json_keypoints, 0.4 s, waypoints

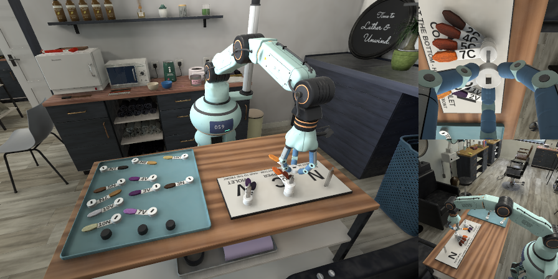R 667 86 137, 0 0 -100, 87 -49 0, 24, tips 0 -20 146, 18 10 146, -16 10 146. Base. Camera 1097 -277 567, -83 16 -53, 21 98 -3
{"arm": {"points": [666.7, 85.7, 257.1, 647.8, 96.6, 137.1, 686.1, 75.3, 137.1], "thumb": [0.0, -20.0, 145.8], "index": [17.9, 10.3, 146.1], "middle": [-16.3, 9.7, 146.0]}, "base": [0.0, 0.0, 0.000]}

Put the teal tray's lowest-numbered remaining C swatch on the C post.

{"arm": {"points": [667.3, 85.7, 237.0, 654.2, 93.7, 117.1, 679.7, 79.2, 116.9], "thumb": [0.0, 2.0, 133.6], "index": [-9.3, -5.5, 126.8], "middle": [11.1, -5.9, 126.8]}, "base": [-0.5, -0.4, 0.000]}
